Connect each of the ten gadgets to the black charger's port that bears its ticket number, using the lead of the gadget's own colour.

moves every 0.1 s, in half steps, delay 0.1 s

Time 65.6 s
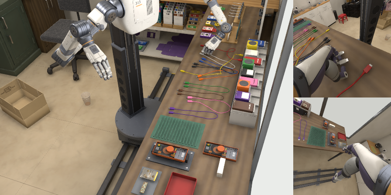C541 R437718545500600500566500425096t515488623i521606624m504606625r487607622l472604602e376729598 L593811711476594525572500570012t517473607i517434608m507456574r490460566l479461560e588714763

L500512500
L498508498
Li500499500
hold
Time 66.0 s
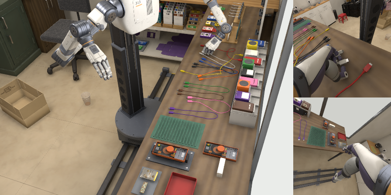C541 R437718545500600500566500425096t515488623i521606624m504606625r487607622l472604602e376729598 L593812711476594525572500570012t518473606i518435607m507456574r490460566l479461560e588715762

hold
Lt499495501i500504501
hold
L498502498i500505500
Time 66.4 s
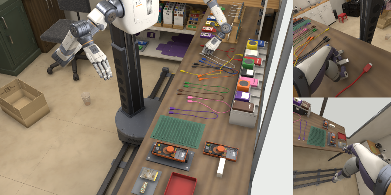C541 R437718545500600500566500425096t515488623i521606624m504606625r487607622l472604602e376729598 L593812711476594525572500570010t518471606i518436608m507456574r490460566l479461559e588715762

Lt500497500i501505500
L500504500i501505500
Lt500502500i500501500
Lt499499498i500502498m500500499r500500499l500500499
L500502500t500495497i501505497m500500497r500500497l500500497
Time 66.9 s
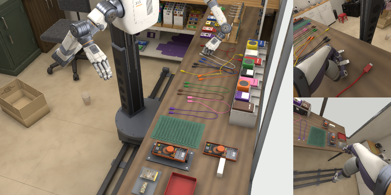C541 R437718545500600500566500425096t515488623i521606624m504606625r487607622l472604602e376729598 L593812711476594525572500570005t518469607i518441608m507456574r490460566l479461560e588715762

Lt500493497i501506497
L500502500t500496499i501505498m500500497r500500497
Lt500494498i501507497m500500497r500500497l501499498
L500504500i501508497m500500497l501499498
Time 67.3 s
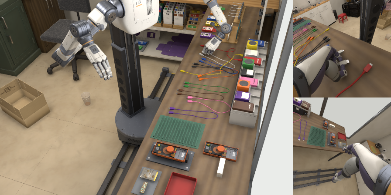C541 R437718545500600500566500425096t515488623i521606624m504606625r487607622l472604602e376729598 L593812711476594525572500570004t518468606i518440607m507456571r490460563l479461557e588715762

Lt500494497m500500497r500500497l501499498
Lm500500497r500500497l500500498
L500504500
Lm500500497r500499497l500500498
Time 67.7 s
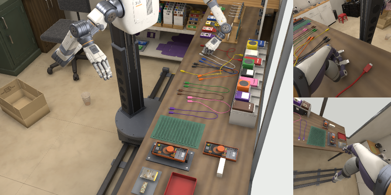C541 R437718545500600500566500425096t515488623i521606624m504606625r487607622l472604602e376729598 L593812711476594525572500570004t518468606i518441608m507456567r490460560l479460554e588715762

hold
hold
Lm500499498r499499499l500499499
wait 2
L500500500r500498499
Le509488493
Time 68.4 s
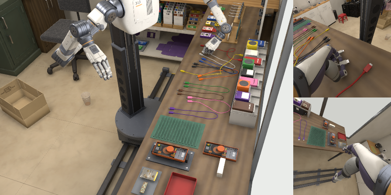C541 R437718545500600500566500425096t515488623i521606624m504606625r487607622l472604602e376729598 L593812711476594525572500570004t518467606i518441608m507455563r490459556l478459552e588715762

Le515480488
Lt500495497i501507496e517480486
Lt500497498i501505497l500500499e513484489
Li501506497e513484489
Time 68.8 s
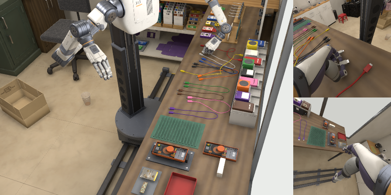C541 R437718545500600500566500425096t515488623i521606624m504606625r487607622l472604602e376729598 L593812711476594525572500570004t518467606i518440608m507455563r490457556l478459551e591712760

Lt500499499i501504498e513486487
Lm500500501r500500501l501500501e511486489
Lr500501502e511486489
Lt499499499m500500502l501500502e511486489
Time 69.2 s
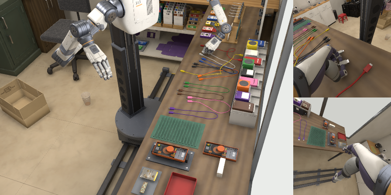C541 R437718545500600500566500425096t515488623i521606624m504606625r487607622l472604602e376729598 L593812711476594525572500570004t518468606i518440608m507455563r490457556l478459551e593709758

Le511486487
Le511486487
Le512486483
Le512486483
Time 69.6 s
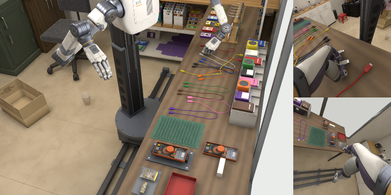C541 R437718545500600500566500425096t515488623i521606624m504606625r487607622l472604602e376729597 L593812711476594525572500570005t518468606i518440608m507455565r490458558l479459553e595706756

Le511486485
Le511486485
L500498500
L500494500
